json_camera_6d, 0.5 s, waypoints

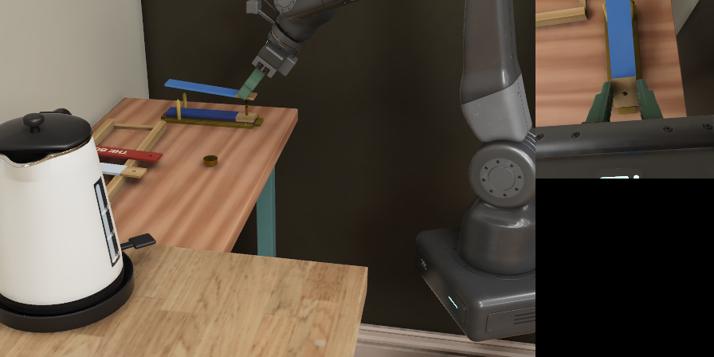R -42 -179 1621, -57 67 48, 22 -43 87, 30. Camera 620, -2 -90 -44
{"arm": {"position": [-0.042, -0.179, 1.621], "rotation": [-0.793, -0.601, -0.095, 0.223, -0.432, 0.874], "gripper": 0.030}}

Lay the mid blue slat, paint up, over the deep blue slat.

{"arm": {"position": [-0.041, -0.168, 1.626], "rotation": [-0.796, -0.599, -0.084, 0.232, -0.431, 0.872], "gripper": 0.000}}
